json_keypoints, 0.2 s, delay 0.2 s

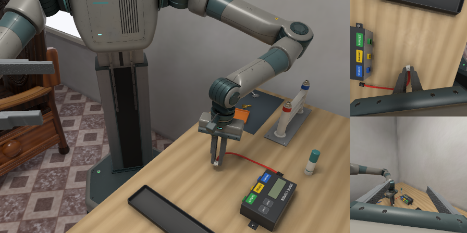R 691 -151 462, 4 100 -7, 99 -5 -15, 128. L 517 268 43, 0 0 -100, -53 -85 0, 13. Camera 1172 -12 728, -79 17 -59, 20 98 0
{"right": {"points": [686.4, -270.9, 470.1, 617.7, -147.8, 472.4, 764.0, -154.8, 450.9]}, "left": {"points": [516.7, 267.4, 162.7, 508.3, 253.8, 42.7, 525.7, 281.5, 42.8]}}

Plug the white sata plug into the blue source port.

{"right": {"points": [686.5, -271.0, 470.1, 617.8, -147.9, 472.3, 764.0, -154.8, 450.9]}, "left": {"points": [536.7, 290.7, 161.1, 535.5, 280.7, 41.1, 539.6, 300.7, 41.1]}}
